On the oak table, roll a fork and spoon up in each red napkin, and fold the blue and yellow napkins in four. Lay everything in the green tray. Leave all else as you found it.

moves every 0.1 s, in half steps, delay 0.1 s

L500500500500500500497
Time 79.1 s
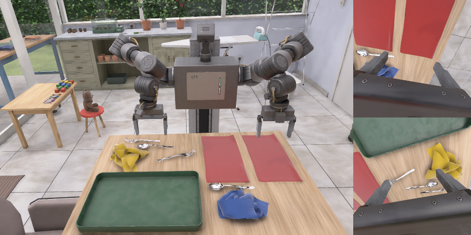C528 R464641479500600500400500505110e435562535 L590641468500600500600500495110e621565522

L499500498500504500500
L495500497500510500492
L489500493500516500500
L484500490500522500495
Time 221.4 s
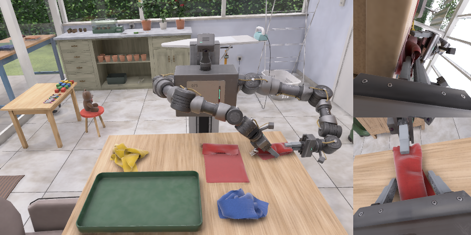C528 R607684501570571508511501401075e499618514 L620680504400500500500400492009e689647573

hold
R498500501500500500497
hold
R498500501500500500497
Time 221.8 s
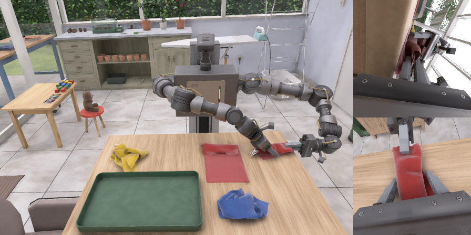C528 R607684501570571508511501401069e499618514 L620680504400500500500400492009e689647573

hold
R500498500500500500497
hold
R500498500500500500497
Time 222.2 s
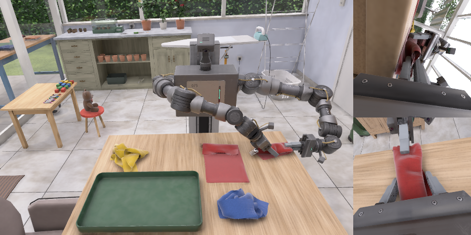C528 R607685501570571508511501401063e499618514 L620680504400500500500400492009e689647573

hold
R498500501500500500497
hold
R500500500500500500497
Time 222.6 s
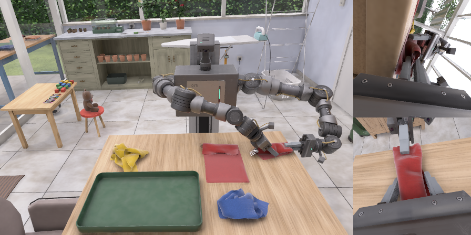C528 R607684501570571508511501401057e499618514 L620680504400500500500400492009e689647573

hold
R500500500500500500497
hold
R497500500499500498497
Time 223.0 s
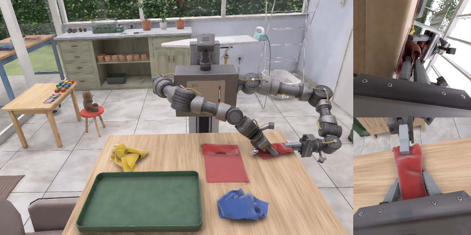C528 R607684501570571508511501401051e499618514 L620680504400500500500400492009e689647573

hold
R498498501500500500497
hold
R500498500500500500497
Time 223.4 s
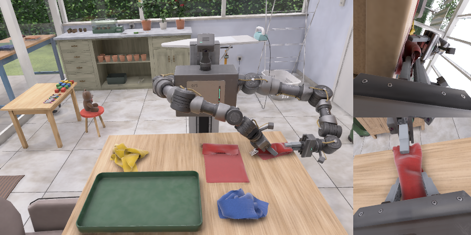C528 R607685501570571508511500401045e499618513 L620680504400500499500400492009e689647573

hold
R500500500500500500497
hold
R498500501500500500497
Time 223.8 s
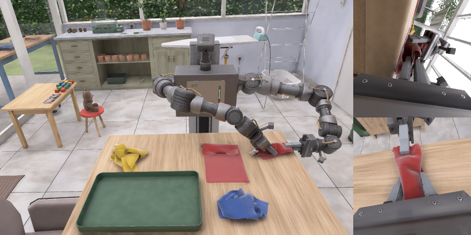C528 R607684501570571508511501401040e499618514 L620680504400500499500400492009e689647573

hold
R499500498500500500497
R500500500
R500500500500500500497
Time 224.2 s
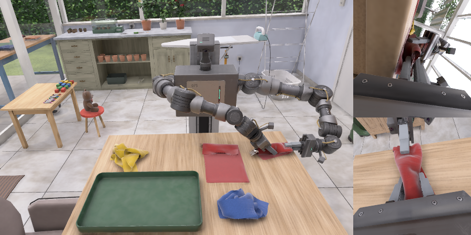C528 R607684501570571508511500401034e499618513 L620680504400500499500400492009e689647573

hold
R498498501500500500497
hold
R500500500500500500497
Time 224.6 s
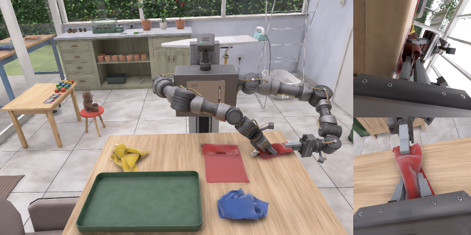C528 R607684501570571508511501401028e499618513 L620680504400500499500400492009e689647573

hold
R500500500500500500497
hold
R498500501500500500497
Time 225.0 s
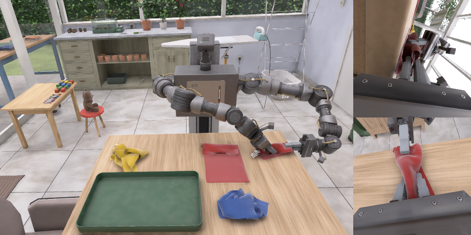C528 R607684501570571508511501401022e499618513 L620680504400500499500400492009e689647573

hold
R499500498500500500497
hold
R499500498500500500497
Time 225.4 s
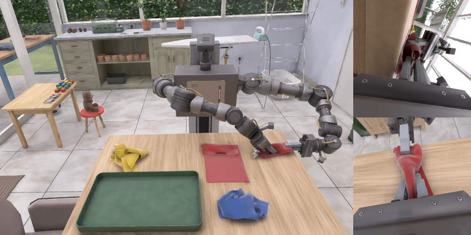C528 R607684501570571508511501401019e499618513 L620680504400500499500400492009e689647573

hold
hold
hold
L500500500500500500513
hold
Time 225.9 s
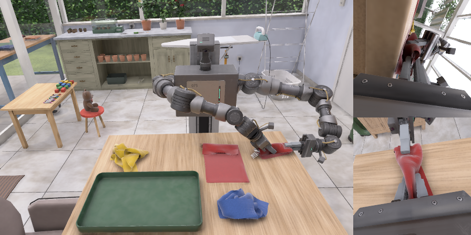C528 R607684501570571509512501401018e499618513 L620680504400500499500400492009e689647573

hold
R501498502500502500497
hold
R501500502500500500497
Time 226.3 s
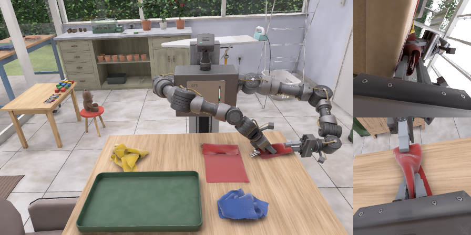C528 R607684501570571508510501401014e499618513 L621680504400500499500400492022e689647573

hold
R498500501500500500497
hold
hold
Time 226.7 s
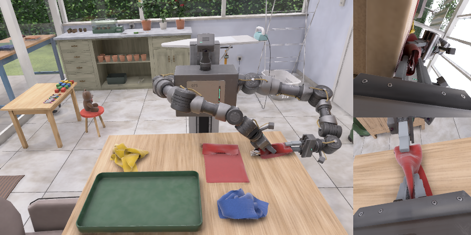C528 R607684501570571508511501401012e499618513 L621680504400500499500400492022e689647573

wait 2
L507498502
L516498500
L526498500
L530498499
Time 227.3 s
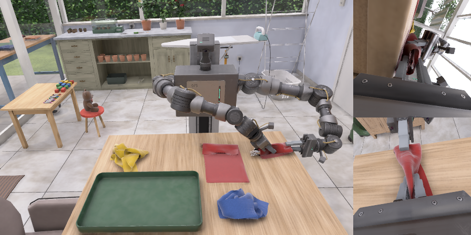C528 R607684501570571508510501401012e499618513 L622680504400500499500400492022e689647573

L536498499
L538498499
L540498501
R500500500500500500497 L540498501
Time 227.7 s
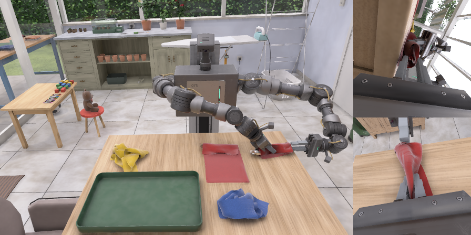C528 R607684501570571508511501401011e499618513 L629680504400500499500400492022e689646574

L534498500
R500500500499500498507 L530498499
L521498501
R499500498500500500507 L516498500
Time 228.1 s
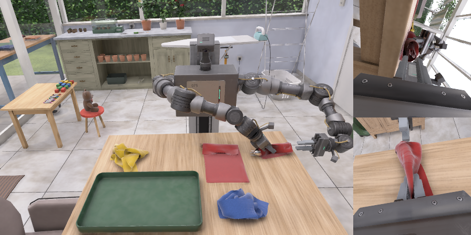C528 R607684501570571508511501401010e499618513 L636680504400500499500400492022e689645573

hold
R500500500
L500500500
hold
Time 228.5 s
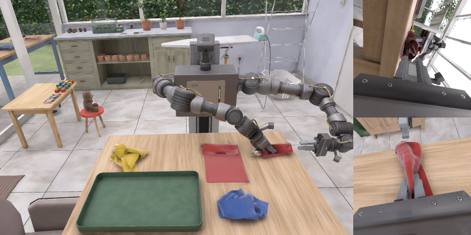C528 R607684501570571508511501401010e499618513 L638679504400500499500400492022e689644573

hold
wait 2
R494484499
R487468497
R481450495e480460501
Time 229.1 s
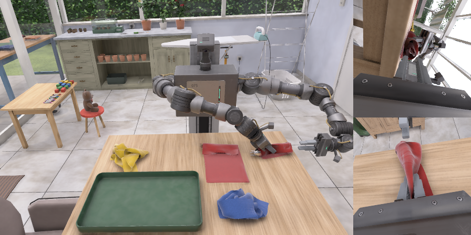C528 R607684501570571508511501401010e499618513 L638679504400500499500400492022e689644573

R474446493e476456502
R467448491
R460458489
R453466487500502500500
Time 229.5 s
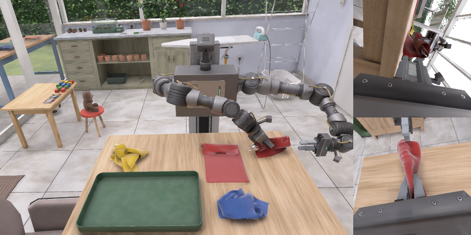C528 R602674500570571508510500401009e494610513 L638679504400500499500400492022e689644573

R446472482
R439476480
R435478478501502502500
R430480475e440478500
